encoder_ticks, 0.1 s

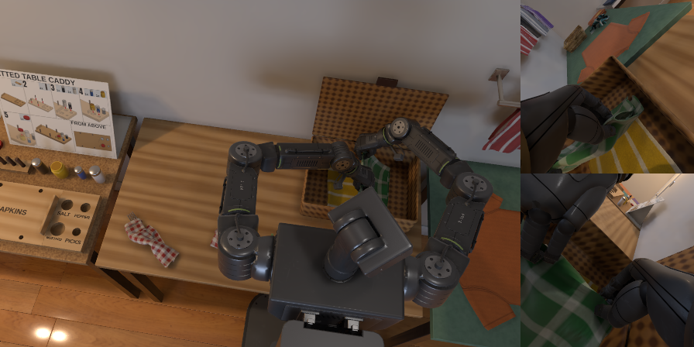R joints 72 32 -92 65 117 -57 -71, 567 -120 131, 0 0 -100, 0 100 0, 0, tips 13 27 104, 18 40 105, 3 40 106, -10 38 102, -24 40 92. L joints 70 12 -95 86 83 -44 -20, 443 -119 131, 0 0 -100, 0 100 0, 2, tips 10 -37 104, 17 -51 105, 4 -52 106, -11 -47 102, -23 -48 92. Torso joints 801. Base. Camera -196 130 1420, 45 6 -89, 14 -99 1
2869,2415,1006,2790,3378,1405,1238,0,13,27,104,18,40,105,3,40,106,-10,38,102,-24,40,92,2840,2190,965,3022,2988,1553,1816,2,10,-37,104,17,-51,105,4,-52,106,-11,-47,102,-23,-48,92,801,0,0,2048

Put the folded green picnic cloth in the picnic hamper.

2829,2337,994,2720,3372,1449,1223,0,16,51,94,15,24,97,4,30,101,-10,38,102,-23,40,92,2794,2244,951,3022,2991,1585,1749,0,16,-62,91,17,-38,100,4,-43,102,-10,-44,101,-24,-48,92,801,0,0,2048
